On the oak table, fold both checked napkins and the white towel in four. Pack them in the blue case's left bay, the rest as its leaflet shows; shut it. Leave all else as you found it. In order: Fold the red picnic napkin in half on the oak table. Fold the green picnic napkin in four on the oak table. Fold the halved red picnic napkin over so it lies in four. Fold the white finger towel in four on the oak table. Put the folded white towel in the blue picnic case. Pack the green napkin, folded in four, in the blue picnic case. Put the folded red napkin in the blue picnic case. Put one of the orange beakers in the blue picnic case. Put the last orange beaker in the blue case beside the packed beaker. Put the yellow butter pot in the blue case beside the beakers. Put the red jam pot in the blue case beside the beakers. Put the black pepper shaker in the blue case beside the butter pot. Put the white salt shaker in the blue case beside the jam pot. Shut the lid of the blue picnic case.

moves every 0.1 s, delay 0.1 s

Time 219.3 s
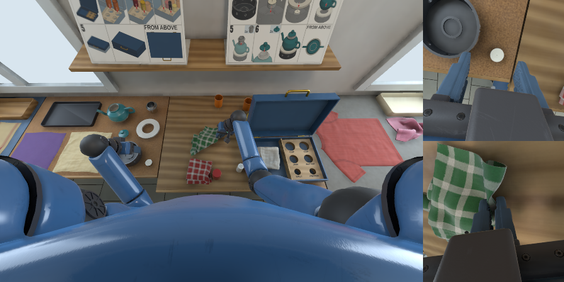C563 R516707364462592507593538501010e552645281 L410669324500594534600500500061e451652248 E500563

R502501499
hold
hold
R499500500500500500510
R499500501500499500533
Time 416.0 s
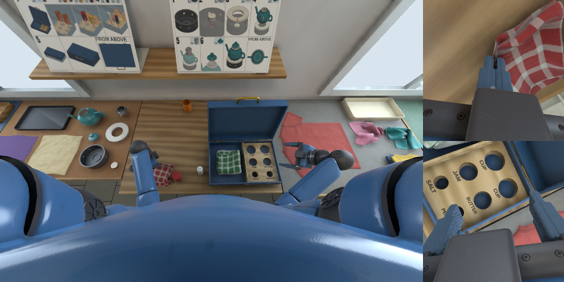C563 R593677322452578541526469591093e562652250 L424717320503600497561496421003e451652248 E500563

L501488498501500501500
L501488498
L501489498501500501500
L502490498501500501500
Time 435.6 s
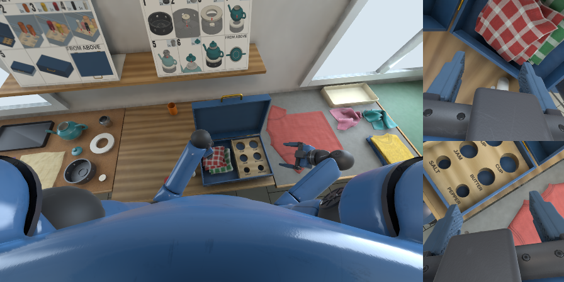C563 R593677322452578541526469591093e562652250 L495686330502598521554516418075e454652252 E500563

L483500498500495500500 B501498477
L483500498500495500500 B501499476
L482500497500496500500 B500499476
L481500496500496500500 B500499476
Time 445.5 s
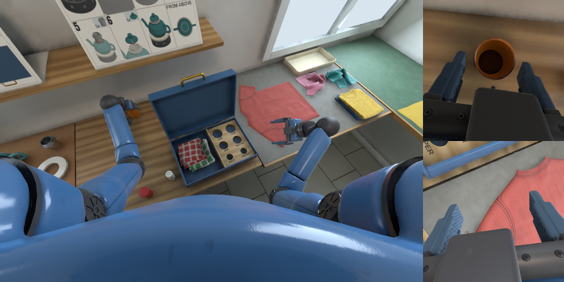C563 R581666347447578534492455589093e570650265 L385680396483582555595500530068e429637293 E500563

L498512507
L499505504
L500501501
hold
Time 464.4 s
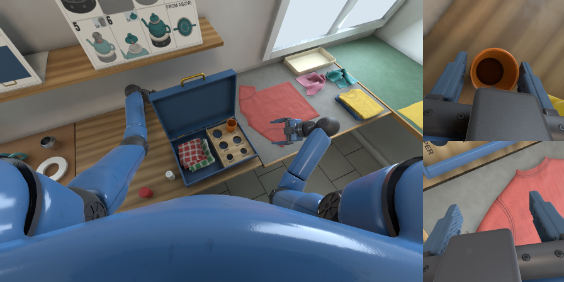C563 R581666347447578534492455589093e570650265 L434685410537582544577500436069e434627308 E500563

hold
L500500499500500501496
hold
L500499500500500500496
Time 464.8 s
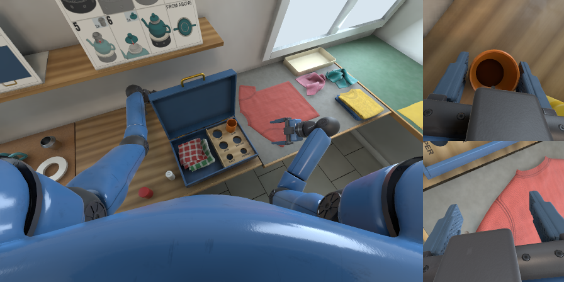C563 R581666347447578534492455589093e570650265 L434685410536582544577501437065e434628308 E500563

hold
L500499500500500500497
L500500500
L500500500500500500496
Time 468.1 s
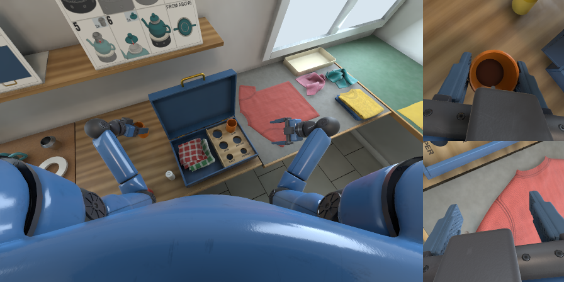C563 R581666347447578534492455589093e570650265 L417667351523582553591500459058e443651259 E500563

L522493470499493500500
L528493472500493500500
L533493473500493499500
L537493476500493499500
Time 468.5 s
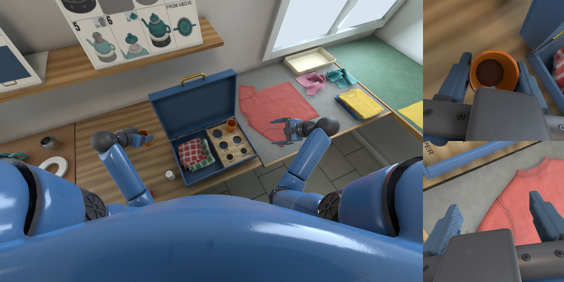C563 R581666347447578534492455589093e570650265 L428664338517582555595500470058e453652244 E500563

L538493481500493500500
L538494486500493500500
L536496491500494499500
L534498498500494499500
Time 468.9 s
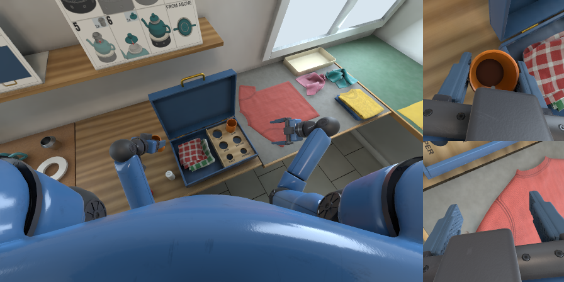C563 R581666347447578534492455589093e570650265 L445661331511582556598500481058e455650230 E500563

L532498503500494500500
L533499506500495500500
L535499507501495499500
L537499509500495499500
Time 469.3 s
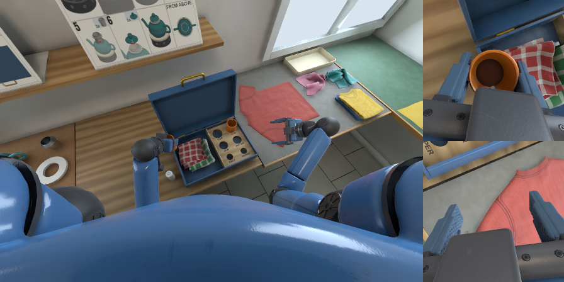C563 R581666347447578534492455589093e570650265 L460661333506582557599500489058e449650230 E500563

L539499510500495500500
L540499511500495500500
L540499512500495499500
L539499513500496499500
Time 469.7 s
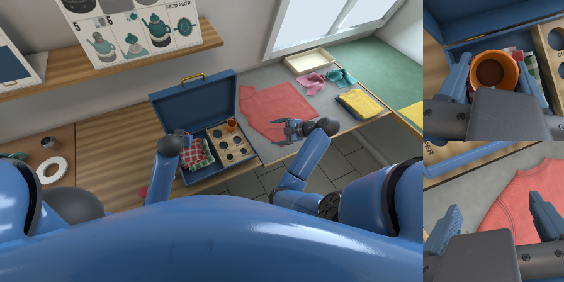C563 R581666347447578534492455589093e570650265 L477661338501582558600500498058e448652241 E500563

L538499513500496500500
L537500514500495500500
L537501515500494500500
L536503519500493499500
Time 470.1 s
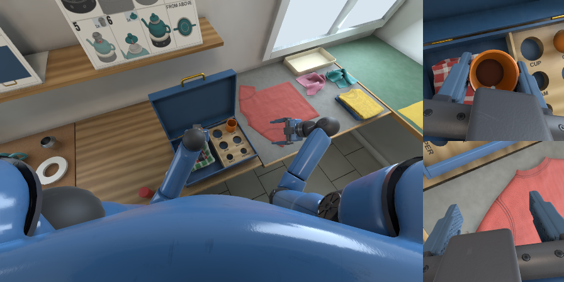C563 R581666347447578534492455589093e570650265 L495661346496582558600500507058e455652254 E500563

L535505522500493499500
L533508524500493500500
L529512523500492500500
L521517519500493500500
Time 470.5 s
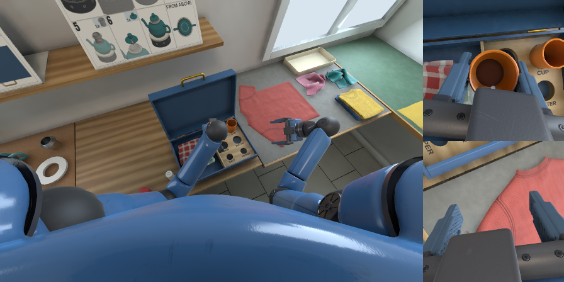C563 R581667347447578534492455589093e570650265 L509666356489582556598500519058e466649266 E500563

L514521515500494499500
L507522510500496499500
L503519506500498500500
L500512502
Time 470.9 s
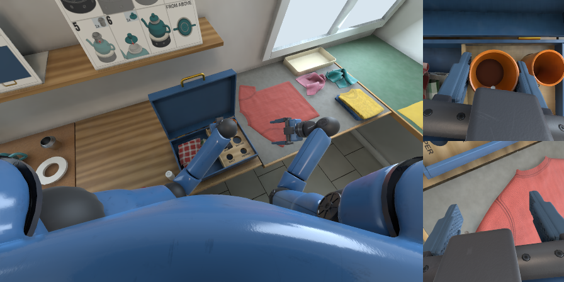C563 R581666347447578534492455589093e570650265 L512675360486582556597500524058e470648269 E500563

hold
hold
L500499500
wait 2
L500500500
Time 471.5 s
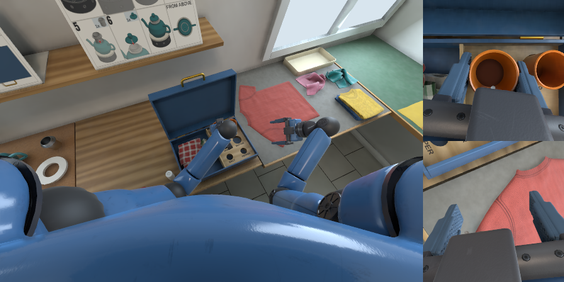C563 R581666347447578534492455589093e570650265 L512675360486582556597500524058e470648269 E500563

L500501500
L500503500
L500504500
L500505500
L500505500
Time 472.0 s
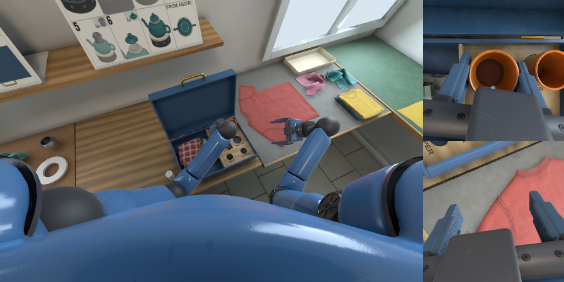C563 R581666347447578534492455589093e570650265 L512676360486582556597500524058e469648269 E500563

L500505500
L500505500
L500505500
L500506500
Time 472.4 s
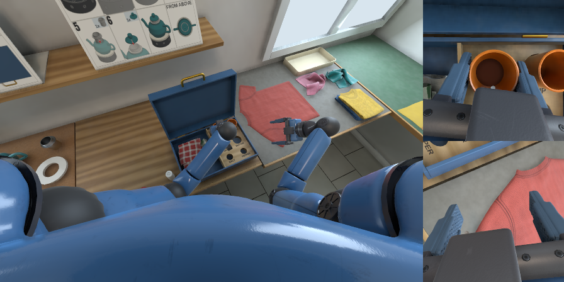C563 R581666347447578534492455589093e570650265 L512679361486582556597500524058e469648269 E500563

L500506500
L500505500
L500504500
L500505500500499500500
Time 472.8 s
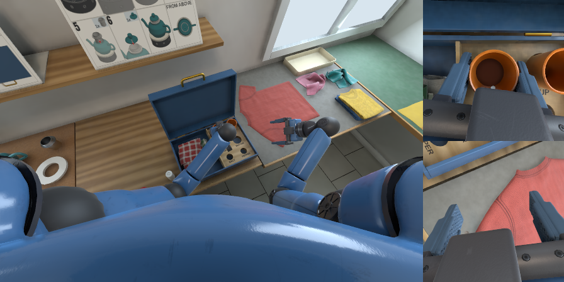C563 R581666347447578534492455589093e570650265 L512682361486582556597500524058e469648268 E500563

L500505500
L501503500
L500504500
hold
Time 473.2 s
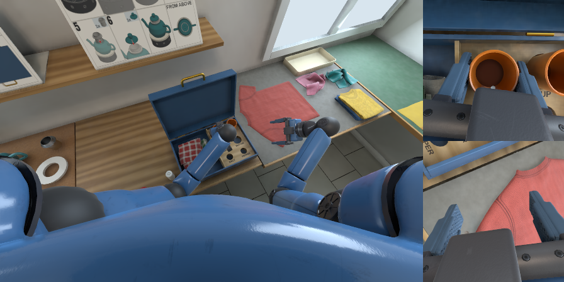C563 R581666347447578534492455589093e571650265 L512683361486582556597500525058e469648269 E500563

L500500500500500500500
hold
hold
hold
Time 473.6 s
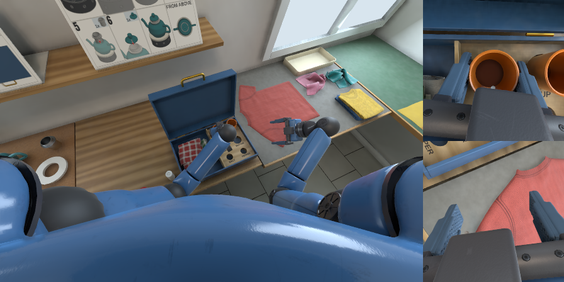C563 R581666347447578534492455589093e570650265 L512683361486582556597500525058e469648268 E500563

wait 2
L500498499499501500510
L500495499499501500507
L500489498
L501484497500500500506
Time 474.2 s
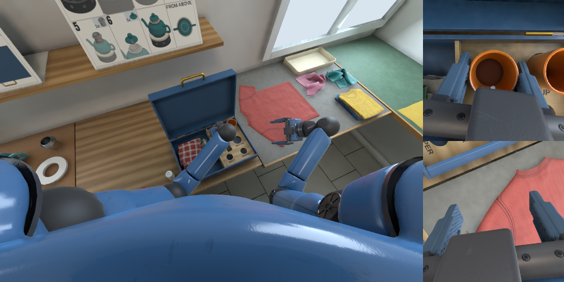C563 R581666347447578534492455589093e570650265 L512680360486582555597500524065e469648268 E500563

L501479495
L501475493
L501477493
L501482495
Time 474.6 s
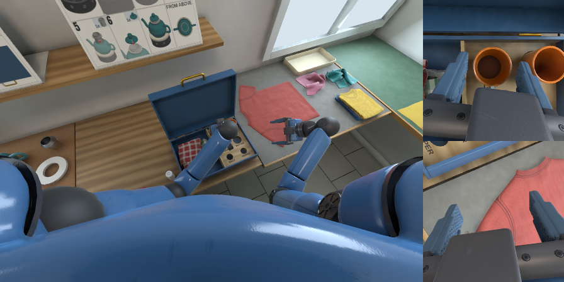C563 R581666347447578534492455589093e570650265 L513671358486582556597500524066e470648269 E500563

L500490497
L500497499
hold
hold
L493498494500502500500
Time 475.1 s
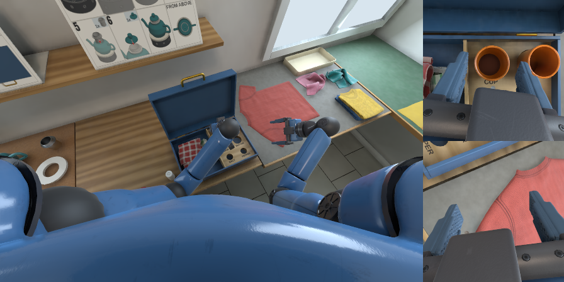C563 R581666347447578534492455589093e570650265 L513668357486582555597500524066e470647269 E500563

L485495488500504500500
L476492482500506500500
L469490478500508500500
L465491477500509500500
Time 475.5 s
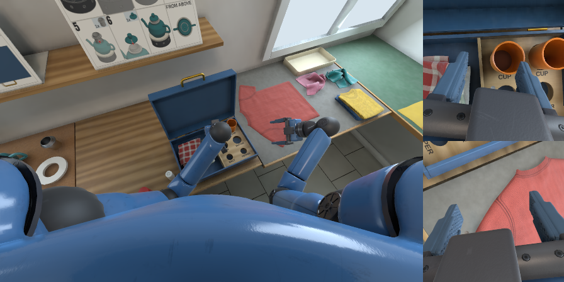C563 R581666347447578534492455589093e570650265 L501664348493582557599500513066e462651261 E500563

L464493479500509500500
L464495481500509500500
L464497482500508500503
L462499484500507500500
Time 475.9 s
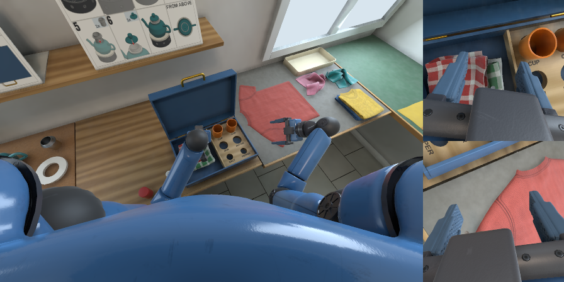C563 R581666347447578534492455589093e570650265 L487663341500582557600499501066e451652247 E500563

L460500485500506500500
L459501486500505501500
L458502487500505501500
L459502488500506500500
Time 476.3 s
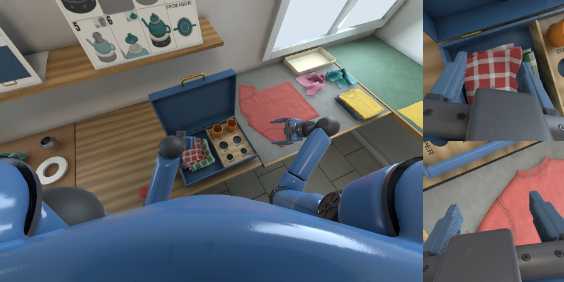C563 R581666347447578534492455589093e570650265 L469663335505582557600500492069e447651233 E500563

L460502490500506500500
L462502492501506501500
L463502494501507501500
L461503499500510500500
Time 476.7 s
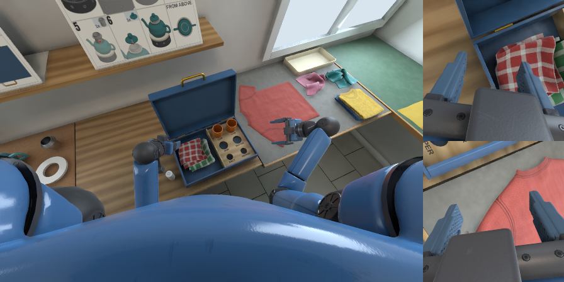C563 R581666347447578534492455589093e570650265 L450664331512582556598499480069e453650226 E500563

L458505505500513500500
L456505513501514500500
L455506518501515500503
L456506522501515500500
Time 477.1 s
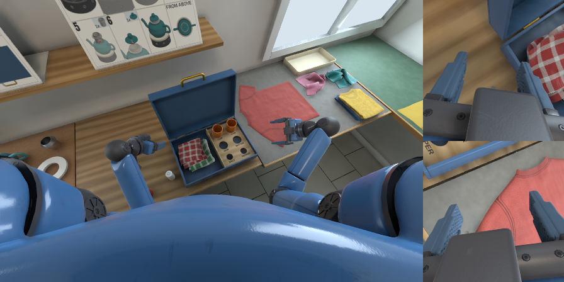C563 R581666347447578534492455589093e570650265 L434666336524581554592499461069e455652240 E500563

L459506524501514500500
L466505525501514500500
L473505525501514501500
L482504524500515501500
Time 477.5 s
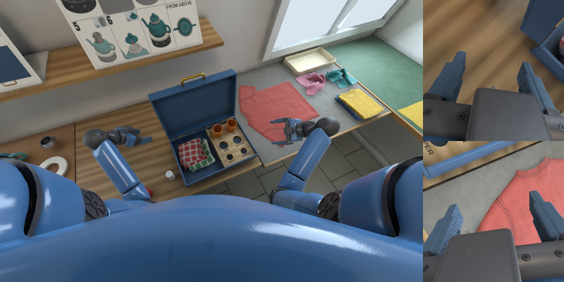C563 R581666347447578534492455589093e571650265 L418669347535580549581499442072e443651259 E500563

L489504523500515500500
L493503523500515500500
L495503523501515500500
L496503523501515500500
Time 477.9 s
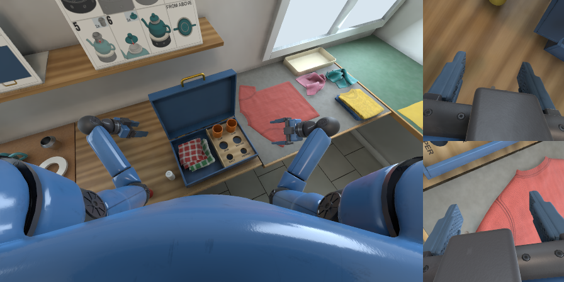C563 R581666347447578534492455589093e570650265 L415670357546579539565500424072e433647272 E500563

L498503522500515500500
L500502522500515500500
L501502521500515500500
L502502520501515500500
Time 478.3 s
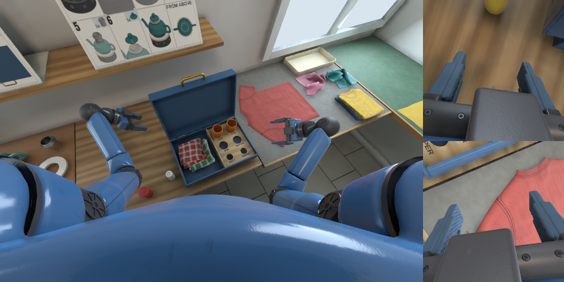C563 R581666347447578534492455589093e570650265 L414672367555579527546499411072e426640285 E500563

L503502519501515500500
L506502518500515500500
L509502517500515500500
L515503517500515500500
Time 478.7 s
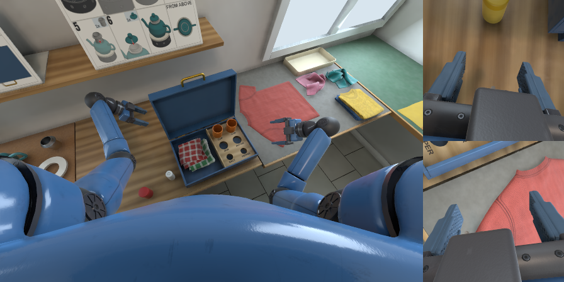C563 R581666347447578534492455589093e570650265 L418673376561579512521499402072e422632297 E500563

L519503517500515500500
L518501515500512500500
L514500510501508500500
L508500505501504500500
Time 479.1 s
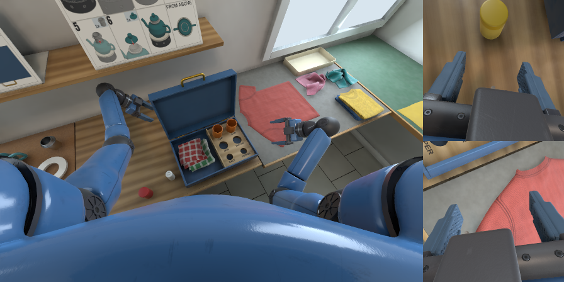C563 R581667347447578534492455589093e570650265 L425674381562578503505500400072e422624307 E500563

hold
hold
hold
hold
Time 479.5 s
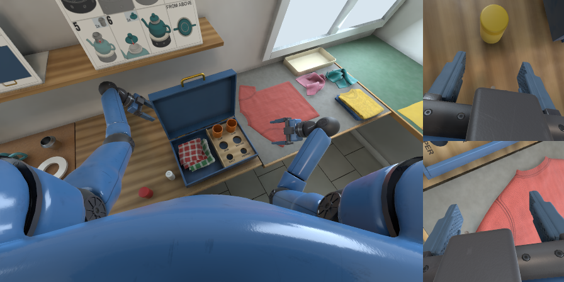C563 R581666347447578534492455589093e570650265 L425674381562578503504500400072e423623308 E500563

hold
L506500501
L512501502500500501497
L519503503
L523505503
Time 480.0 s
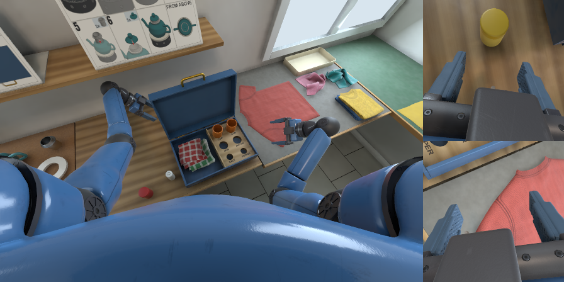C563 R581666347447578534492455589093e571650265 L428674382561579503505500400072e425625307 E500563

L524507503
L523509502500501500500
L521510502
L519512502500500500496
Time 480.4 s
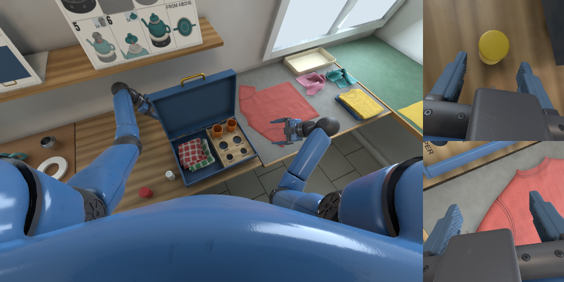C563 R581666347447578534492455589093e570650265 L439678383561579502504500400069e430627307 E500563

L517515501
L516516500500500500496
L512514500
L508511500
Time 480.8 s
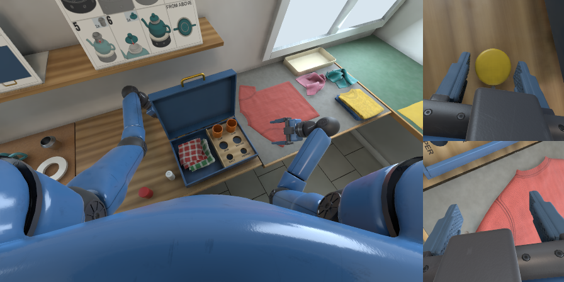C563 R581666347447578534492455589093e570650265 L446684384561579502504500400061e433628307 E500563

L504506500
L501502500
hold
hold
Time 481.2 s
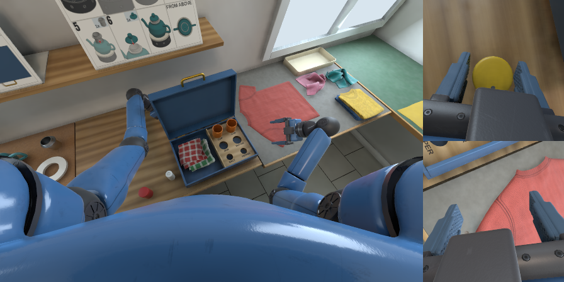C563 R581666347447578534492455589093e570650265 L447687384561579502504500400061e434628307 E500563

L499499500500500500495
hold
L500500500
hold
L500500500500500500495
hold
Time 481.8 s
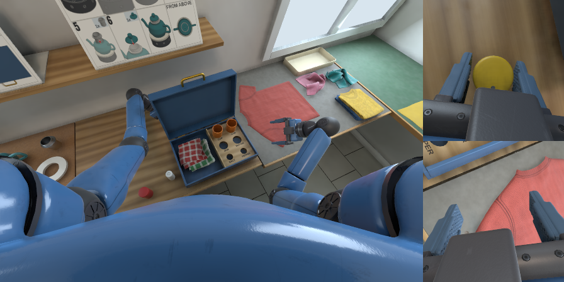C563 R581666347447578534492455589093e570650265 L448687384561579502504500400053e434628307 E500563

L500499500500500500495
hold
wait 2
L500499499500500500495
hold
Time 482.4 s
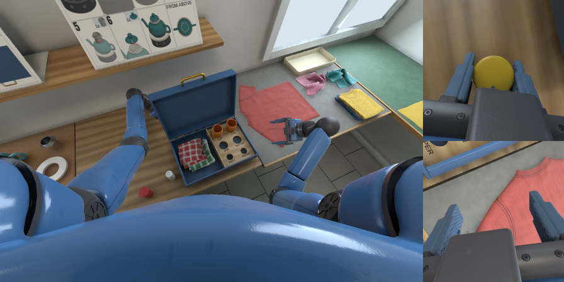C563 R581666347447578534492455589093e570650265 L448687384561579502504500400049e434628307 E500563

hold
hold
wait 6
L494494500
L486488500
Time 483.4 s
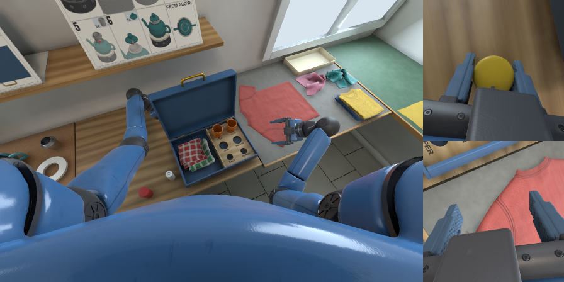C563 R581666347447578534492455589093e570650265 L447686384561579502504500400049e433628307 E500563

L477483497500497499500
L470482492500494499500
L464484487500492500500
L461487485500490500500
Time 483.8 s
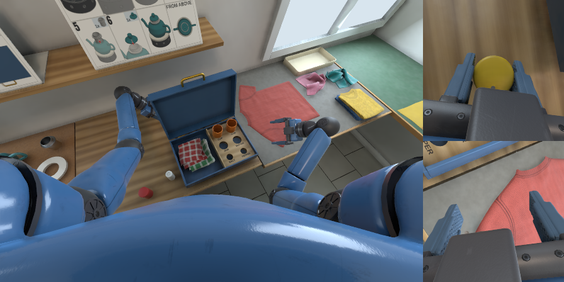C563 R581666347447578534492455589093e570650265 L434679381561579507512500401049e428630303 E500563

L463489485500488500500
L467490486500488500500
L475491489500487500500
L483492490500486500500
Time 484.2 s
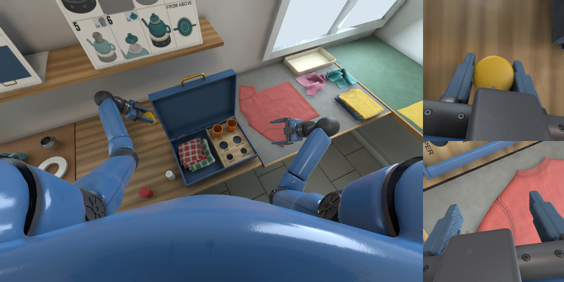C563 R581666347447578534492455589093e571650265 L419674375558579520533500406049e424634295 E500563

L489493488500485500500
L492494485500484500500
L496494481500484500500
L498494478500484499500
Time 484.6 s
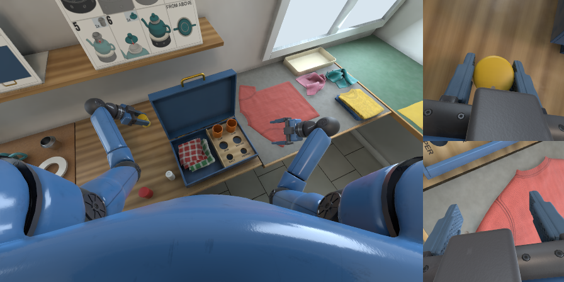C563 R581666347447578534492455589093e570650265 L416672368552579532552500415049e428641284 E500563

L501494476500484499500
L503495475500484500500
L505495474500484500500
L506495474500484500500
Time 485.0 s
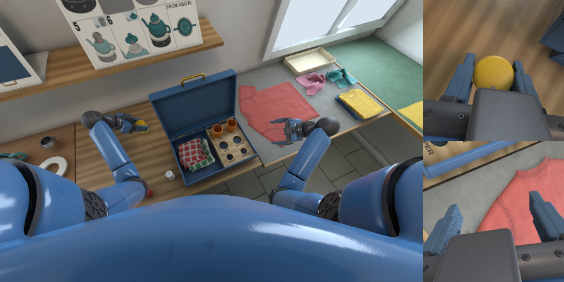C563 R581666347447578534492455589093e570650265 L417670358543579544572500430049e435648269 E500563

L509494475500485500500
L512494476500485500500
L518494476500486500500
L525493475500487499500
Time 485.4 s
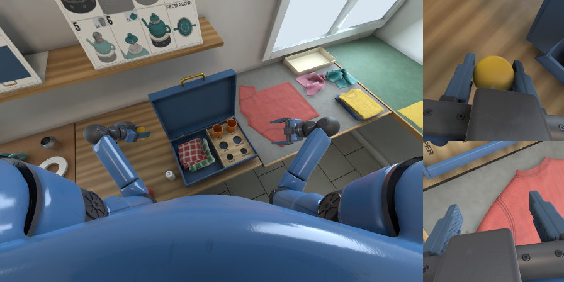C563 R581666347447578534492455589093e571650265 L422667347531579553586501449049e446652255 E500563

L532492475500488499500
L535493475500488500500
L538494477500487500500
L539494481500488500500
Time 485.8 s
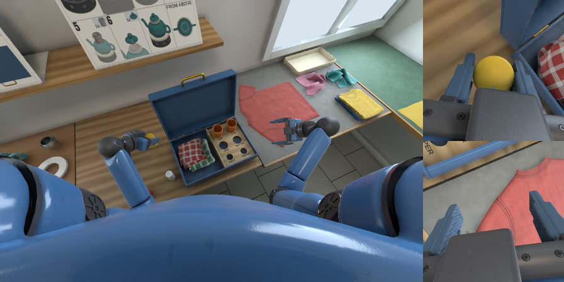C563 R581666347447578534492455589093e570650265 L437664336520579558594500467049e456651236 E500563

L536495487500489500500
L534497492500491499500
L534498496500494499500
L535499499
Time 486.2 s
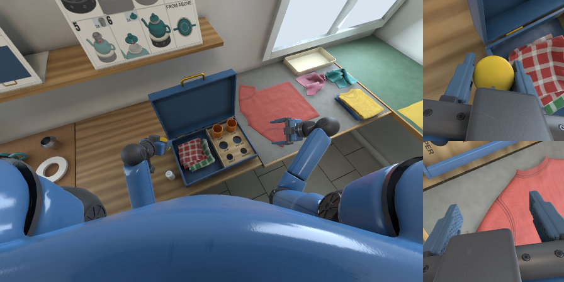C563 R581666347447578534492455589093e570650265 L453663332512579560598500480049e453649224 E500563

L536499503
L538499504500500499500
L539499506500499499500
L540499507
